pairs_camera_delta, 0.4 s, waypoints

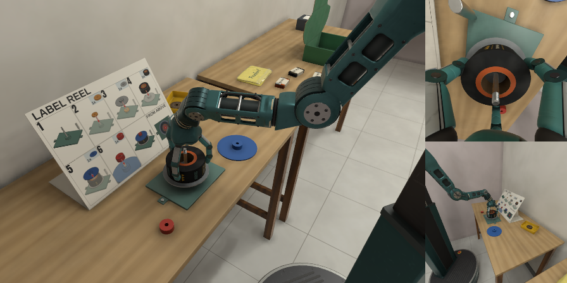R -80 60 920, -1 79 62, 66 47 -59, 108, tips 0 -63 153, 54 31 153, -54 31 153. Base. Camera 687, 1 -79 -62

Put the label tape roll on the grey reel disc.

position x=+0 y=+1 z=+0 rotation rx=+0.0 ry=+0.1 rz=-0.1 grip=+2 thumb thumb_x=+0 thumb_y=-2 thumb_z=+0 index index_x=+1 index_y=+0 index_z=+0 middle middle_x=-1 middle_y=+0 middle_z=+0 | base forward=+0 left=+0 turn_left=+0.1
